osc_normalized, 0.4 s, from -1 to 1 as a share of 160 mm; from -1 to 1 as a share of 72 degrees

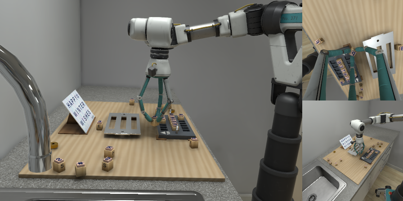R 523 -128 83, 1 1 -100, 30 -96 0, 20, tips 0 -13 197, 17 8 199, -15 7 199. Base. Camera 935 611 360, -45 -86 -25, -89 46 5

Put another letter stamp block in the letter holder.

[-0.296, -0.276, -0.020, 0.000, 0.000, -0.386, 0.94, 0.000, 0.000, 0.000, 0.000, 0.000, 0.000, 0.000, 0.000, 0.000, 0.000, 0.000, 0.000]
